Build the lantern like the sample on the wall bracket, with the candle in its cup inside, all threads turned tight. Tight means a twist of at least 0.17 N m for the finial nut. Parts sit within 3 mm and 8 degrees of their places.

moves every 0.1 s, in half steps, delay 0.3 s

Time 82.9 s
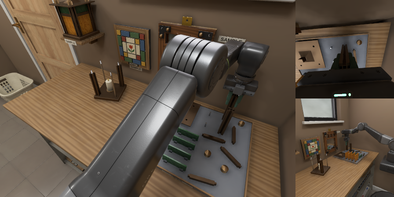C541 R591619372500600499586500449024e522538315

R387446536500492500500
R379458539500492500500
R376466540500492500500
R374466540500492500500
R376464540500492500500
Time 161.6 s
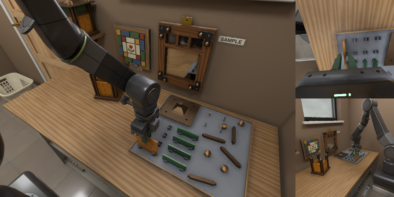C541 R497627334500600500551500586020e452490311

hold
R498498500500500500480
hold
hold
hold
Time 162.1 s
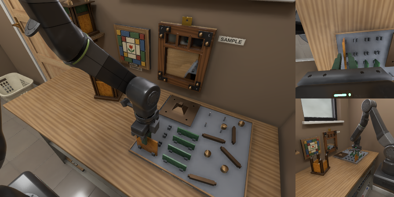C541 R497629334500600500551500586020e453491312

hold
hold
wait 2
R498484498
R498464498
R495436505502504498500
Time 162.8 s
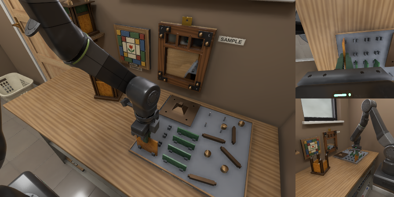C541 R497629334500600500551500586005e453491312

R490418519502510500500
R475416548500520500500
R463426579500530500500
R455440599502536500500
R452448606502540502500
